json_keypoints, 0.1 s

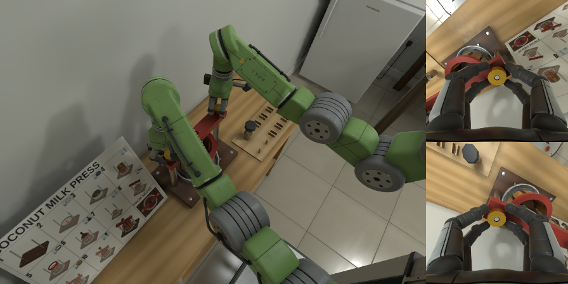R 603 -179 249, 0 0 -100, -44 90 0, 27, tips 18 -22 147, 18 22 147, -18 21 147, -18 -22 146. L 602 57 248, 0 0 -100, 55 84 0, 26, tips 19 21 147, 18 -21 147, -18 -21 146, -18 21 147. Base. Camera 293 300 928, 30 -45 -84, -78 -62 5
{"right": {"points": [602.7, -178.9, 368.7, 613.6, -199.9, 248.8, 592.7, -157.6, 248.7], "thumb": [18.1, -21.5, 146.5], "index": [18.4, 21.6, 146.6], "middle": [-18.4, 21.5, 146.8], "ring": [-18.4, -21.7, 146.5]}, "left": {"points": [602.2, 56.8, 367.8, 615.0, 76.5, 247.8, 589.6, 37.6, 247.7], "thumb": [18.6, 21.0, 146.7], "index": [18.4, -21.5, 146.5], "middle": [-18.4, -21.3, 146.4], "ring": [-18.4, 21.5, 146.8]}, "base": [0.0, 0.0, 0.000]}

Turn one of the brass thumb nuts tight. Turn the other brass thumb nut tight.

{"right": {"points": [602.4, -178.4, 368.9, 622.3, -193.0, 249.1, 584.2, -164.5, 248.7], "index": [18.4, 22.1, 146.6], "middle": [-18.4, 21.4, 146.8], "ring": [-18.4, -22.4, 146.4]}, "left": {"points": [602.6, 56.8, 368.7, 604.6, 80.3, 248.8, 600.4, 34.0, 248.7], "thumb": [18.6, 21.2, 146.8], "index": [18.4, -21.6, 146.5], "middle": [-18.4, -20.9, 146.4], "ring": [-18.4, 21.7, 146.8]}, "base": [-0.1, -0.1, 0.000]}
